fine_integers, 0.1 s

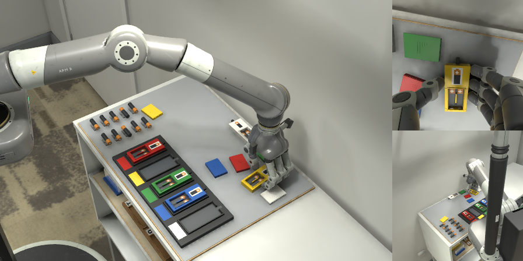R 782 -169 33, 0 0 -100, 40 -92 0, 46, tips 0 -37 176, 30 32 178, 0 32 179, -30 33 178. Base. Camera 299 -1163 1248, 19 70 -69, 96 -29 -2
78219,-16885,3291,30736,6329,-24,4604,0,-3740,17578,3034,3198,17795,0,3195,17856,-3034,3263,17839,0,0,0

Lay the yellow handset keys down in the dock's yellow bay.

78168,-16811,3224,30766,6343,-42,2960,0,-2670,17375,3034,2846,17748,0,2925,17821,-3034,2755,17735,-3,0,2
